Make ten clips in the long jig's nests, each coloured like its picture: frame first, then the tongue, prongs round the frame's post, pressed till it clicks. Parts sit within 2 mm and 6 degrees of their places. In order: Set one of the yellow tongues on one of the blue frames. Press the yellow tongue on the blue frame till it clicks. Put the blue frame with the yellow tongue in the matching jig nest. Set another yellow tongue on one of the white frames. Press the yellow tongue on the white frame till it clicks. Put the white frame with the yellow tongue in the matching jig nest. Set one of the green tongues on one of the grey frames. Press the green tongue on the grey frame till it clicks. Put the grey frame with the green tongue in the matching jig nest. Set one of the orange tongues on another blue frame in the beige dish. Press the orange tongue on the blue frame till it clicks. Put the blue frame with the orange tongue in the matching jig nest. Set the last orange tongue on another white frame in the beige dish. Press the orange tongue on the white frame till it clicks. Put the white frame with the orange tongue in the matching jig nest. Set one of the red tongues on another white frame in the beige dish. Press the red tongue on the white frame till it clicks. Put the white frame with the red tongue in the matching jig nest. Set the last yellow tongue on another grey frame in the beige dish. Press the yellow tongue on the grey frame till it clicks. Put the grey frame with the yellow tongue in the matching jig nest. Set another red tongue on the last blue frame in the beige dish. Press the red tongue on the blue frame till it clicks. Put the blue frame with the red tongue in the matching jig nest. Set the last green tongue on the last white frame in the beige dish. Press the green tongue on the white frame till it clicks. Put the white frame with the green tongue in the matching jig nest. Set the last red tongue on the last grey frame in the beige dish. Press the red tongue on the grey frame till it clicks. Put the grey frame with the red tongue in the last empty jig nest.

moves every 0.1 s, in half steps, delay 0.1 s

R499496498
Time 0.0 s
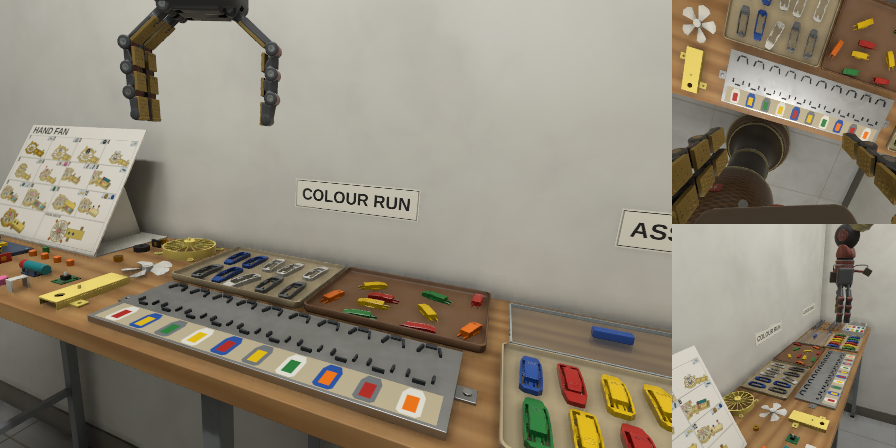C512 R461496364500600500600500492132e415361297

B501496495
B503486482
B506472464
B509459448
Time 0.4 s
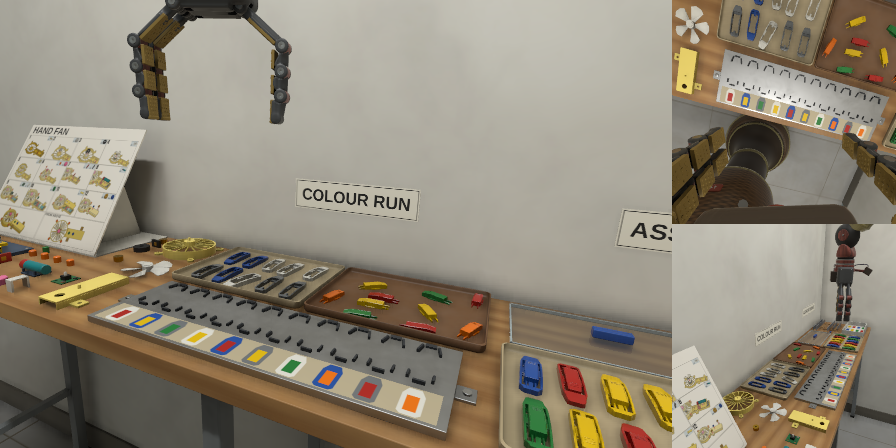C512 R470495362501600500599499487132e423361297

B511450437
B511445432
B510446433
B509452440
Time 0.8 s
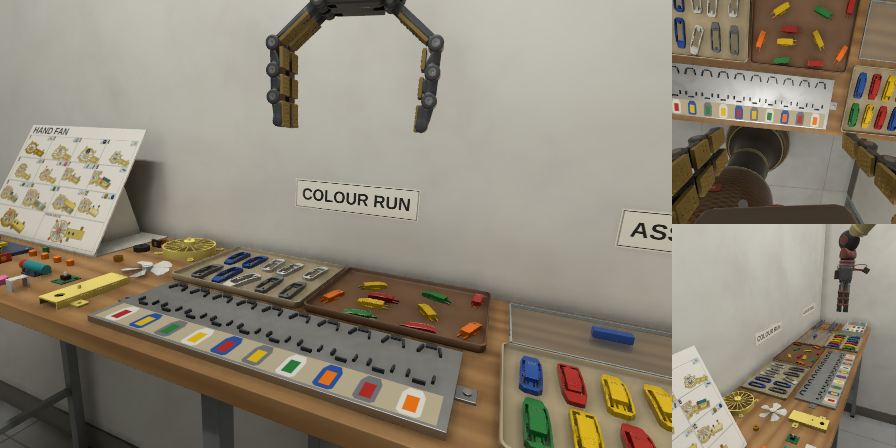C512 R513496347500600500595500468132e452361292

B508463452
B505476468
B502489486
hold
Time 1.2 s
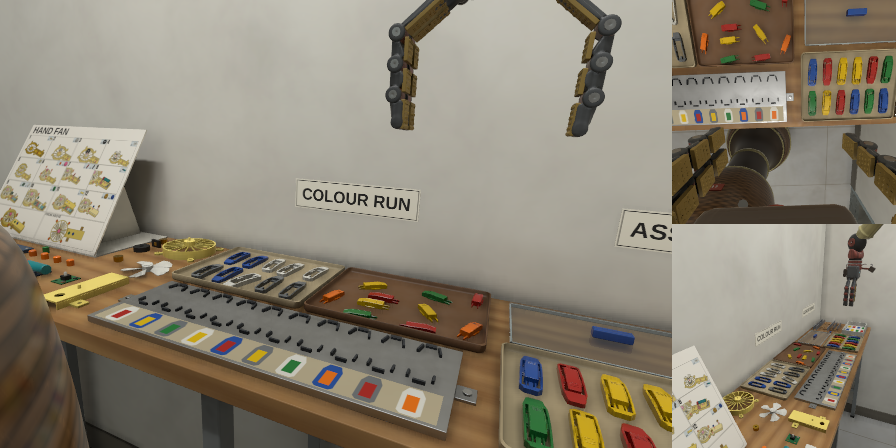C512 R532496335499600501591501459132e466361287

hold
R501498498
hold
hold
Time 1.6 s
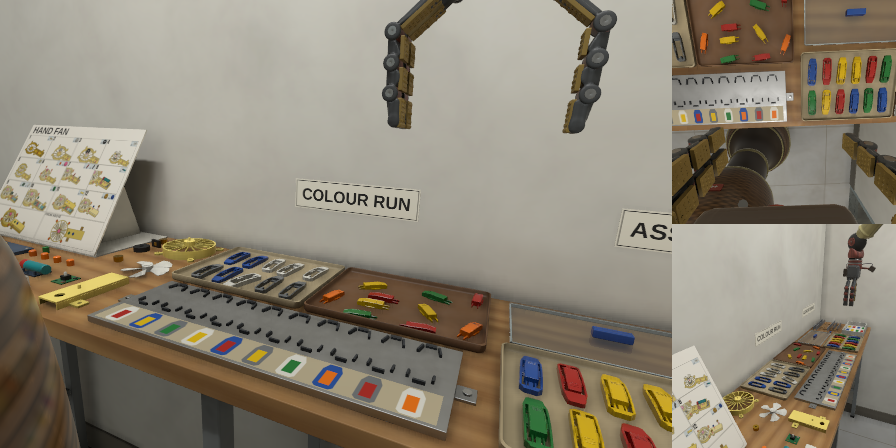C512 R531496336500600500591500459132e466361287

hold
hold
hold
E510510
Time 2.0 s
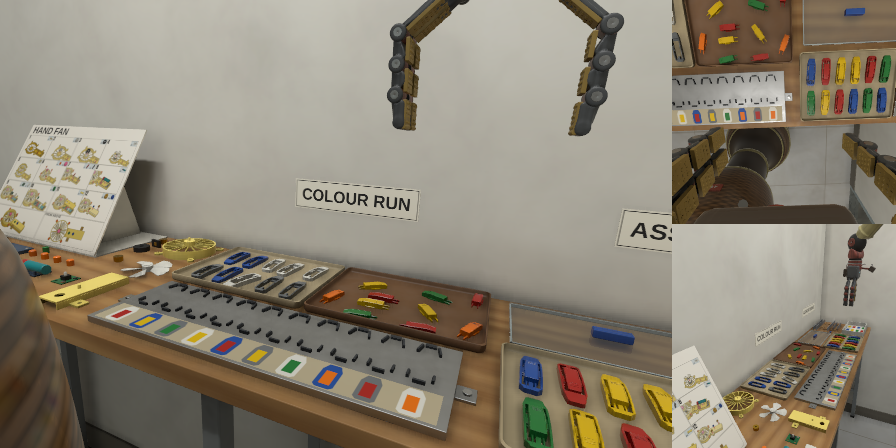C512 R532496336500600500591500459132e466361287

E535534
E564562
E584581
E580577
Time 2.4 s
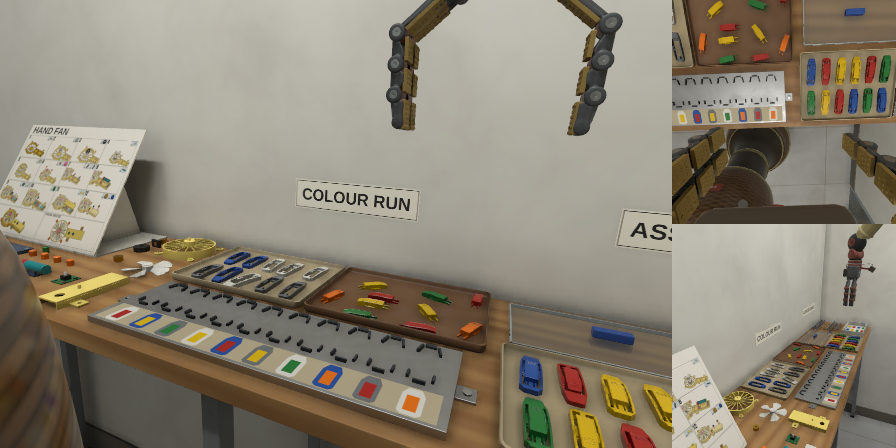C512 R532496336500600500591500459132e466361287

E556554
hold
hold
hold
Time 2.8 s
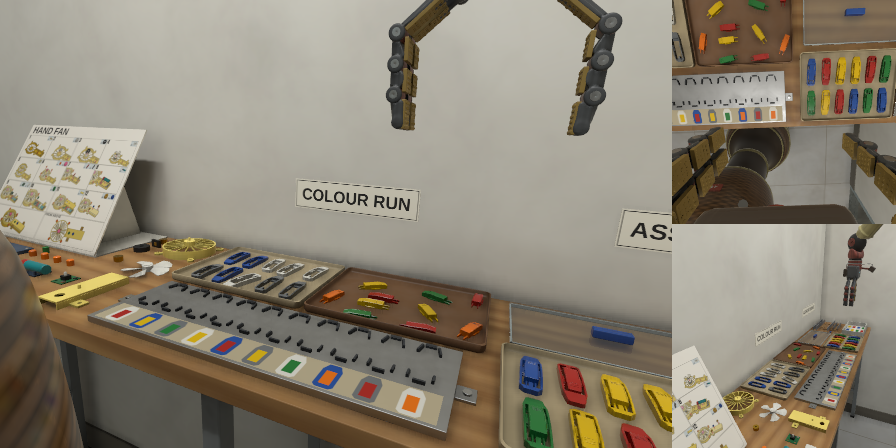C512 R532496336500600500591500459132e466361287

hold
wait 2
R482502506
R462510513
R434520525
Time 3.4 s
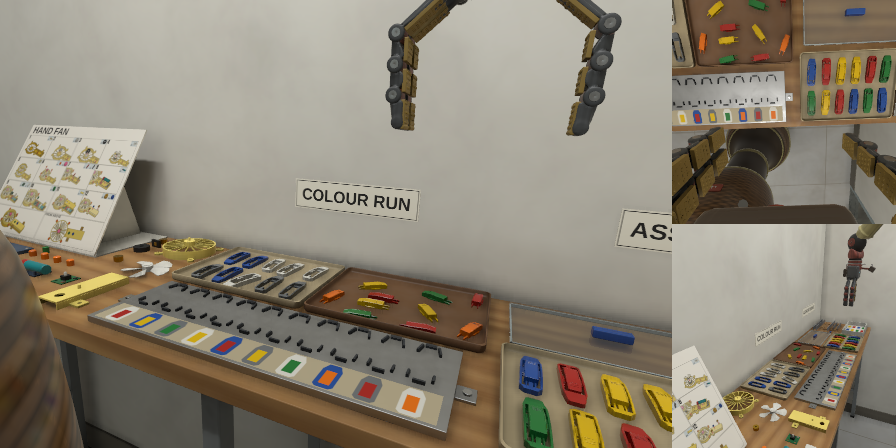C512 R531496336500600500591500459132e466361287

R414524532
R396530538
R388534541
R384538545501498502500
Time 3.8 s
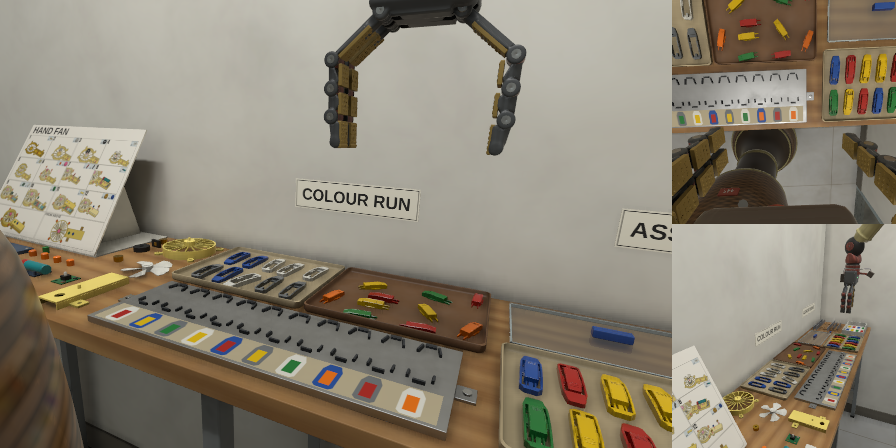C512 R512503344501600500591499459132e459361291

R385538546
R385538544
R388536544
R396532538
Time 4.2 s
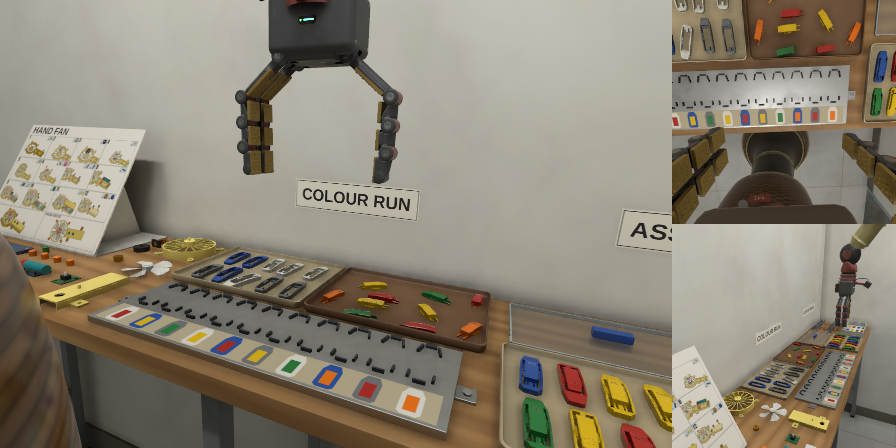C512 R488511354501600499591499460132e452363297

R408528534
R431520524
R454514515
R479506506
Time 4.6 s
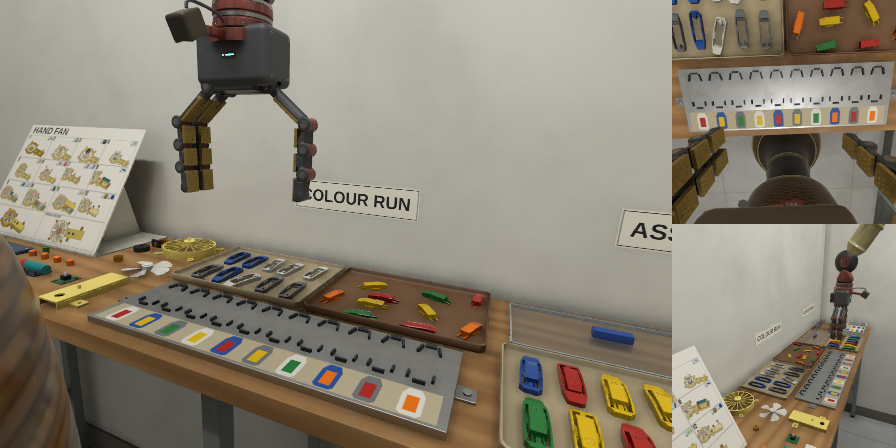C512 R472517360501600499592499460132e449364302

R496500501501498502500
hold
hold
hold
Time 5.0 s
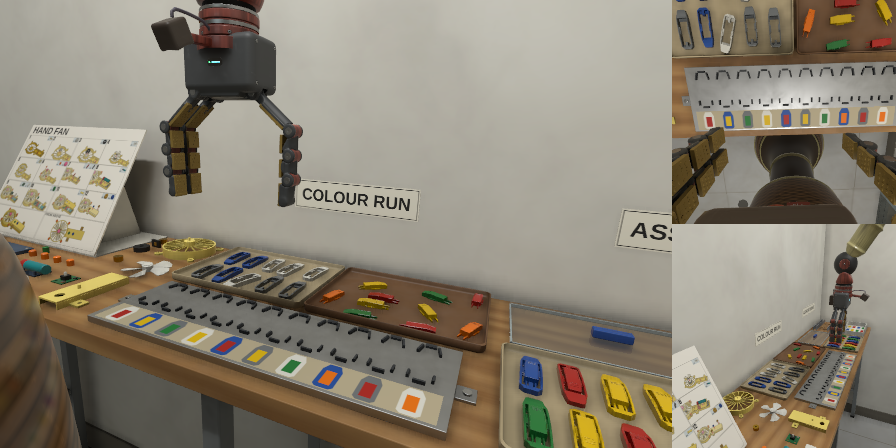C512 R469518361500600500592500460132e448365303

hold
R502496496
R502494496
R502494496
hold
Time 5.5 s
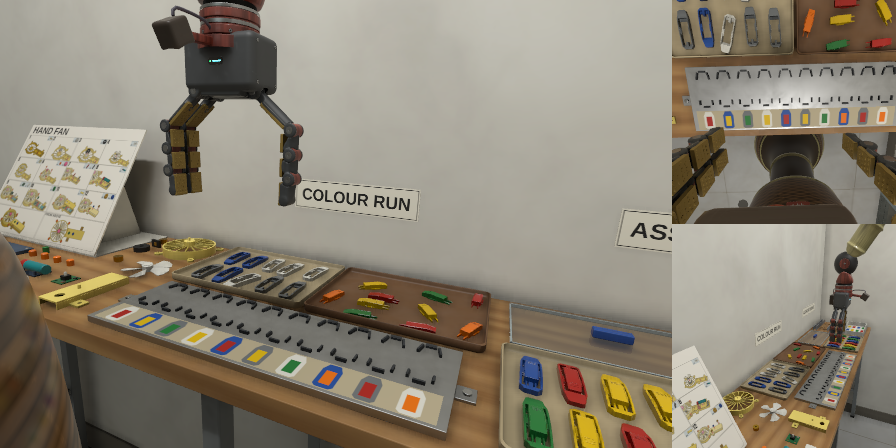C512 R470517361500600500592500460132e448365302

hold
R512506509500508500460
R526514521500514500460
R544526539500524500460
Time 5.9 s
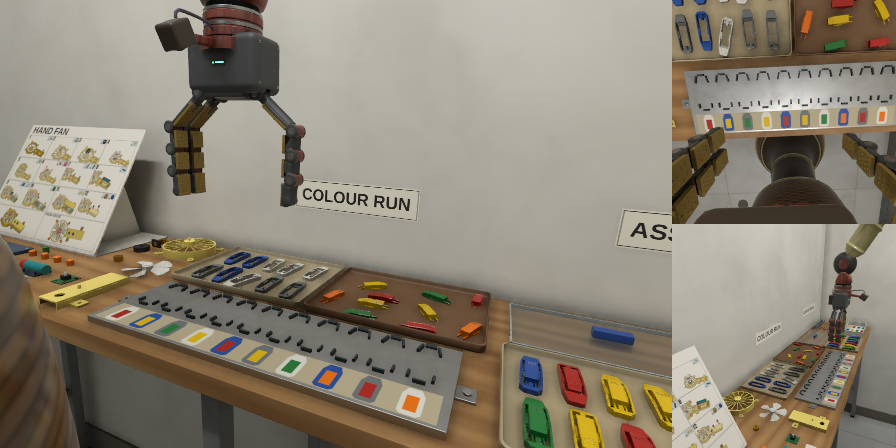C512 R471518363500600500590500457132e448365303

R558536554500532500500
R571544564502538499500
R576548568502540499460
R577550570502542499460
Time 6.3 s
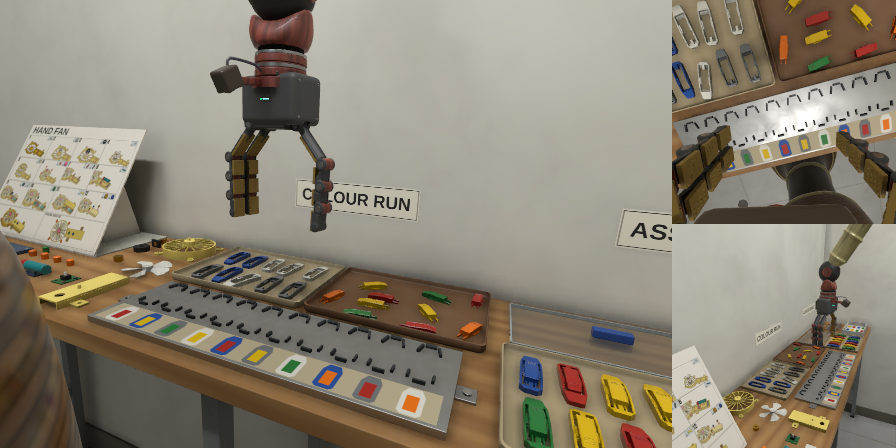C512 R486528376499600499576500434113e459376319

R576550571502544499460
R577550572503544498460
R578548574503542498460
R578548571503542498460
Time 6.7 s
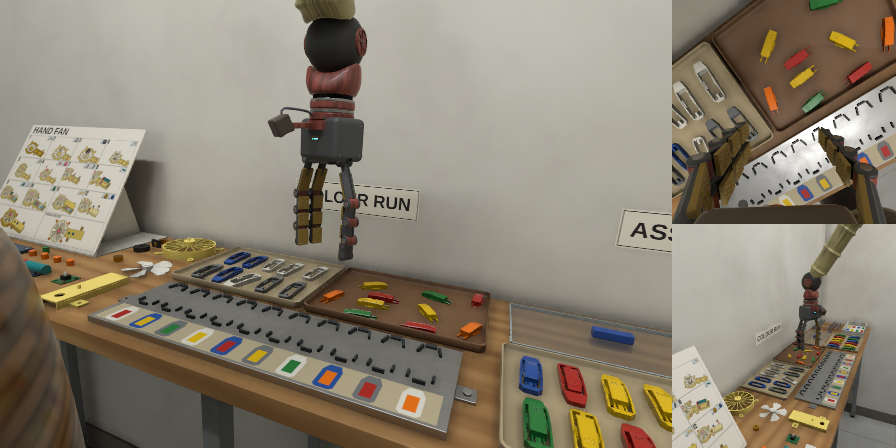C512 R502539392499600499552500414076e470390333

R577548572503542498460
R569544566502540499460
R560538557502536499467
R547528542503526498500
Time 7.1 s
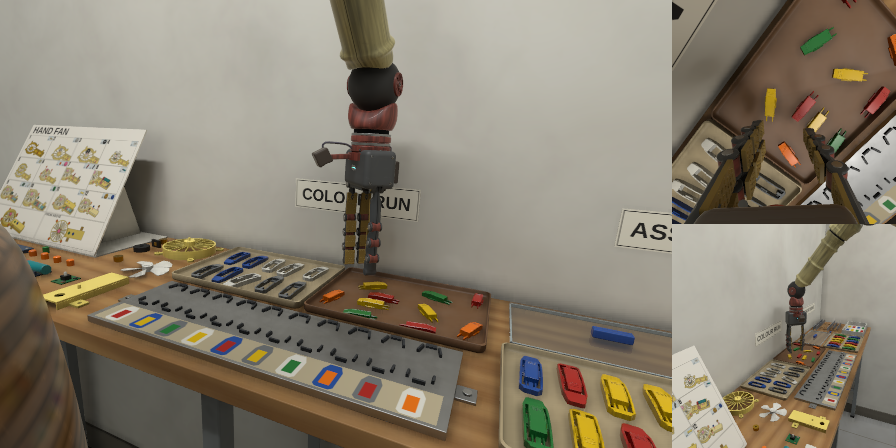C512 R515548404499600499528499404044e477402340

R530516527503518498500
R515504514
hold
hold
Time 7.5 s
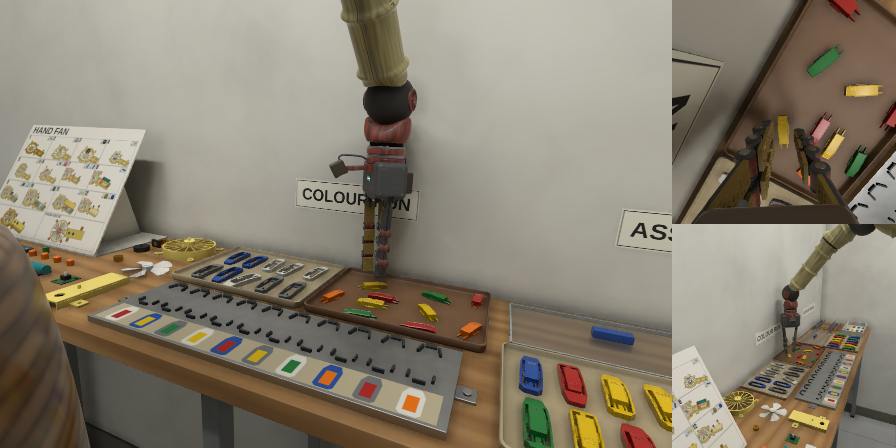C512 R521552410500600500518500402025e481410344

hold
hold
hold
R499500498
R499504498
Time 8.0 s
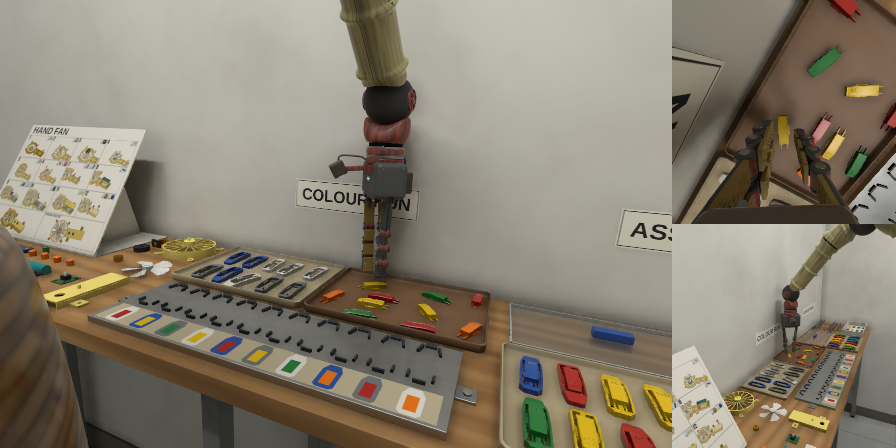C512 R521552410500600500518500402025e481410344

R500508497
R502508499
R502508499
R500508500
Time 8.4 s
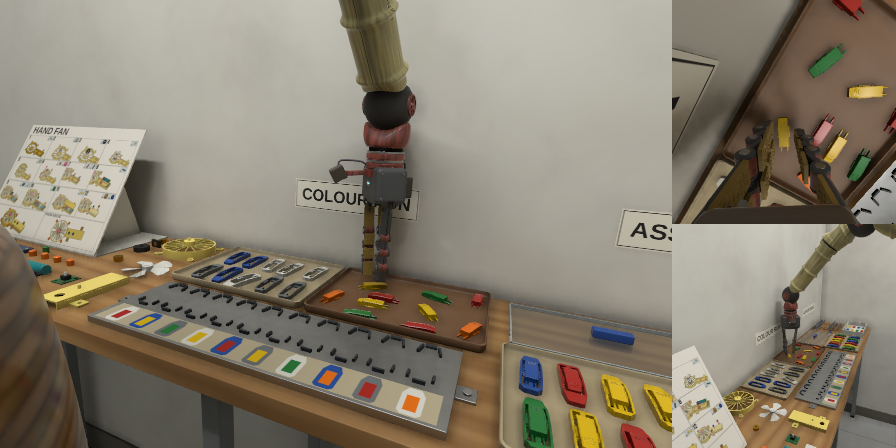C512 R521554410500600500518500402025e482412345

R499508498
R499508498
R500508497
R500508497
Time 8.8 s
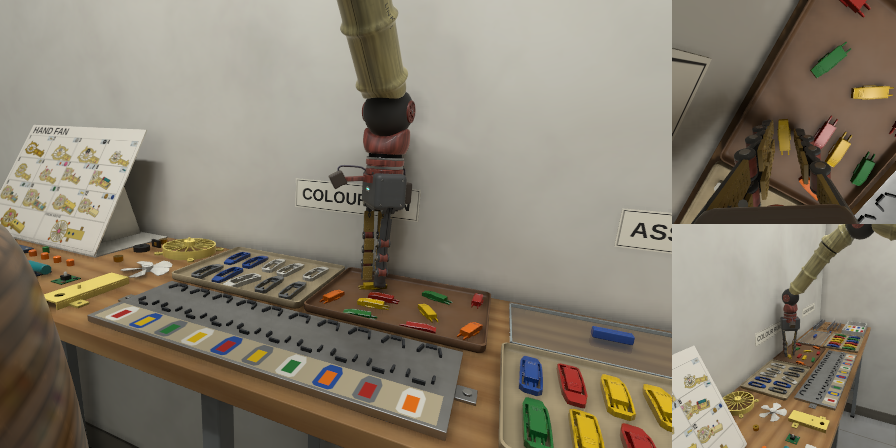C512 R521557410500600500518500402025e482413346

R500508497
R499508498
R499510498
R499508498
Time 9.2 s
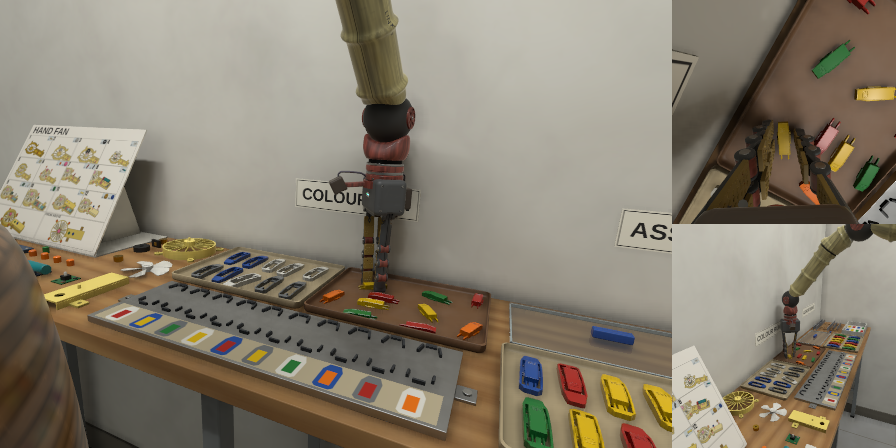C512 R521559410500600500518500402025e483415346

R499496498
hold
hold
hold
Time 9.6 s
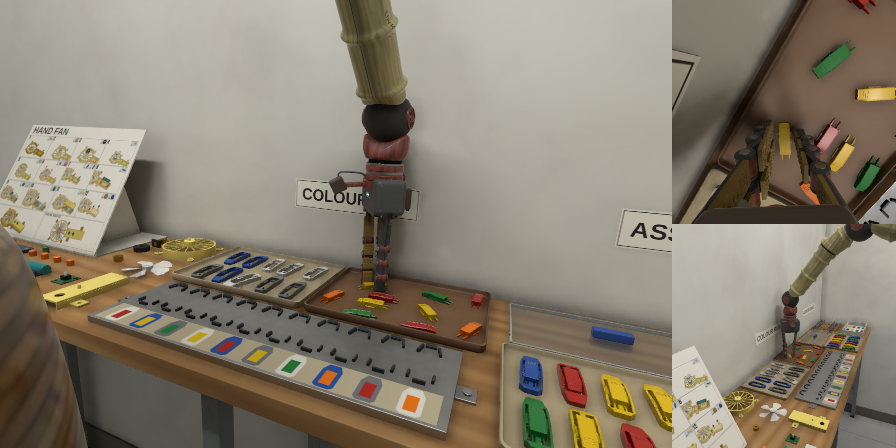C512 R521559410500600500518500402025e483415346

hold
hold
R500494497
R500490497498498501483
hold
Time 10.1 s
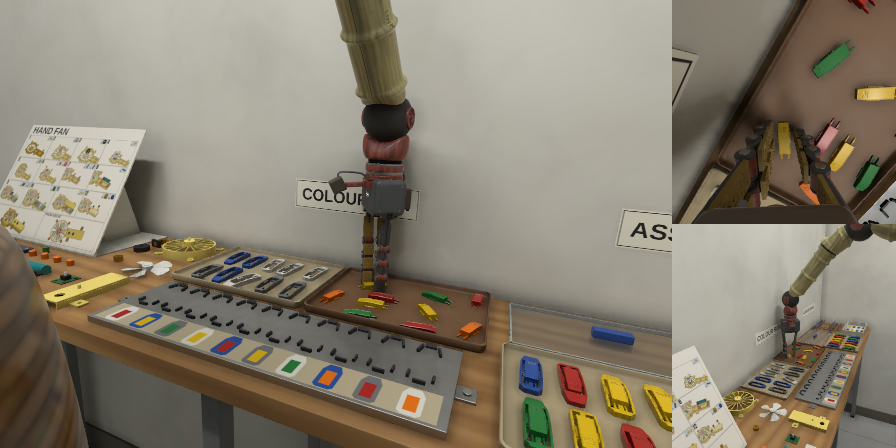C512 R521558410500600500518500402025e482415346

hold
hold
hold
hold
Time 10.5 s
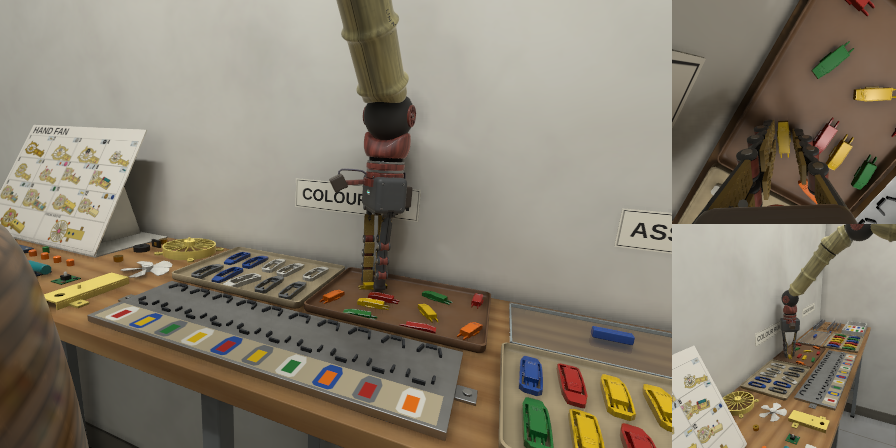C512 R521558410499600500519500402015e483414346

hold
hold
hold
hold
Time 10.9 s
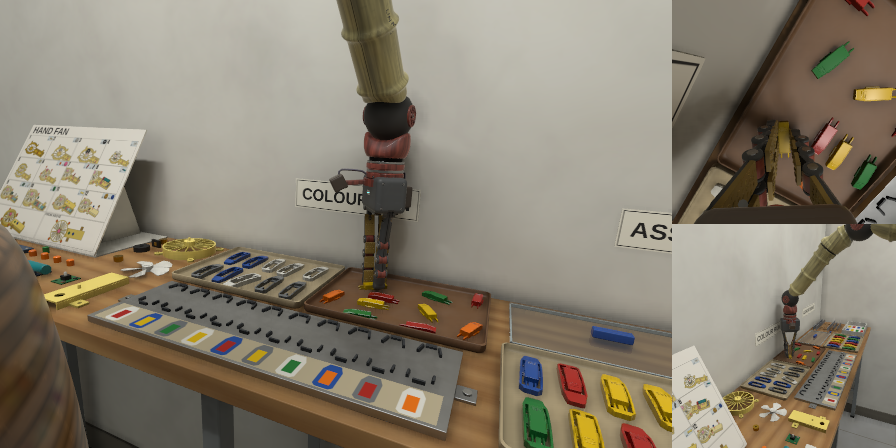C512 R521558410499600500519500402013e483414346

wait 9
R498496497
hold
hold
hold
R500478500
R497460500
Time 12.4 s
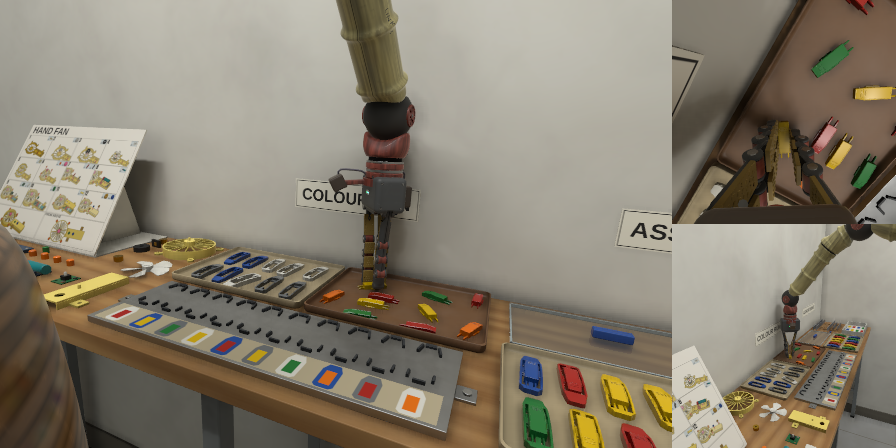C512 R521558410499600500519500402013e482414346

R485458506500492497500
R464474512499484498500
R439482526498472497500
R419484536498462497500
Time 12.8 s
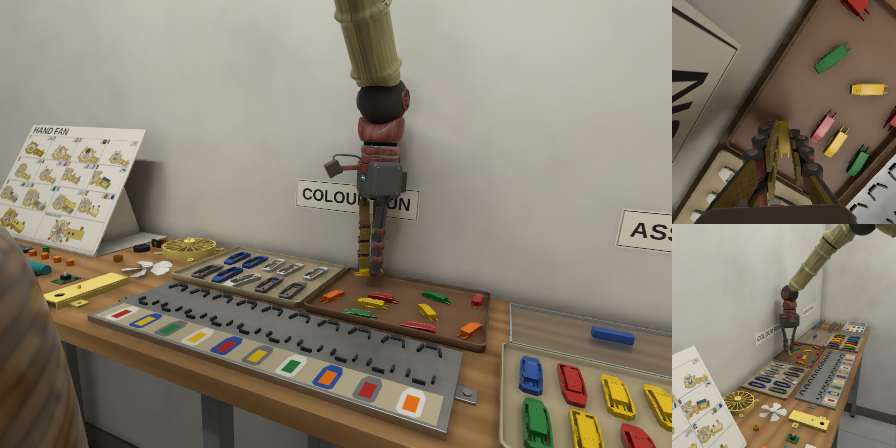C512 R516551412501600499526499403014e477409346

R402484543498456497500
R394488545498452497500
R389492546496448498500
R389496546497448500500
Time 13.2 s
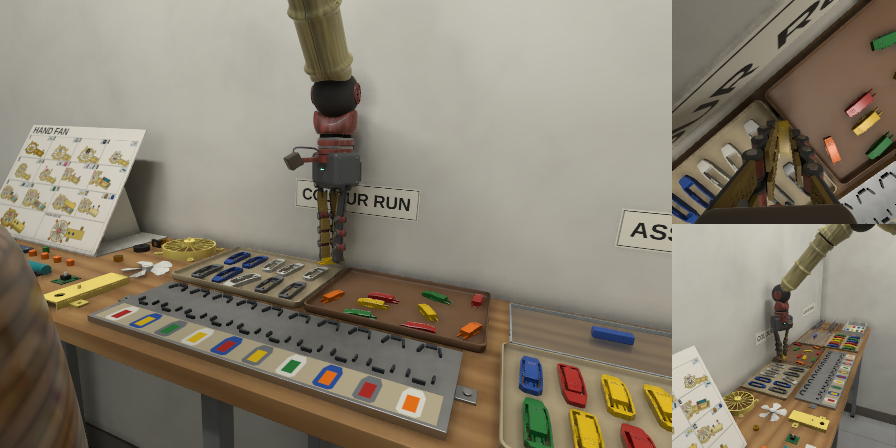C512 R496549422504600498556496417014e464408352

R392502546497450500500
R395504546497450500500
R404506542496454498500
R415510536497460500500
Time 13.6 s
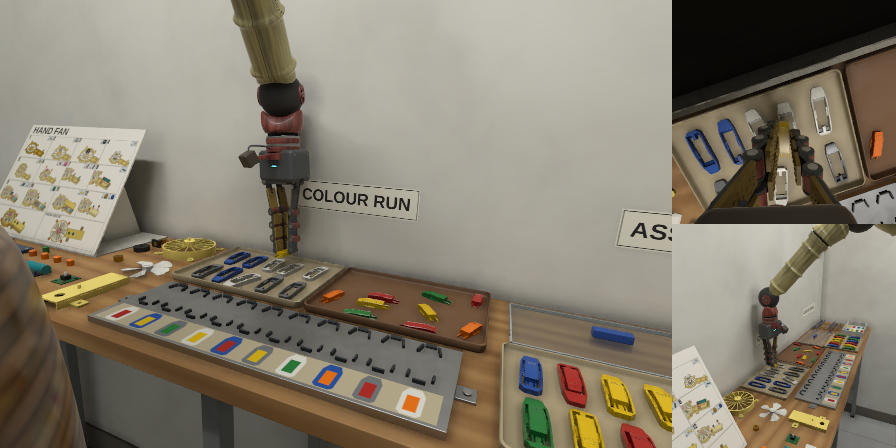C512 R476550431506600497579493439013e454411356

R436510525497470500500
R458510514500480500500
R480504507501490502500
R496498501501496502500
